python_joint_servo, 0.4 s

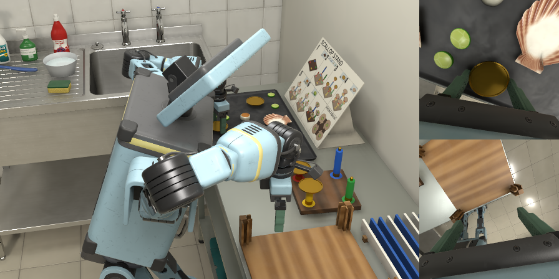R joints 12 134 32 124 136 -80 46, 333 -274 1190, 0 0 -100, 0 -100 0, 110. L joints 109 126 -102 129 83 -79 -151, 180 545 924, 1 -1 -100, 43 -90 1, 75. Torso joints 458. Base. Camera 205 -1320 2092, -3 83 -55, 100 2 -1
right.servo_j([0.210, 2.343, 0.550, 2.170, 2.380, -1.388, 0.799])
right.gripper.move(0.110)
left.servo_j([1.898, 2.192, -1.783, 2.253, 1.447, -1.374, -2.631])
left.gripper.move(0.075)
torso.move(0.458)
base.move(0.000, 0.000, 0.000)

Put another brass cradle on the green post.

right.servo_j([0.212, 2.342, 0.550, 2.170, 2.380, -1.389, 0.799])
left.servo_j([1.912, 2.198, -1.753, 2.263, 1.466, -1.411, -2.628])
left.gripper.move(0.069)
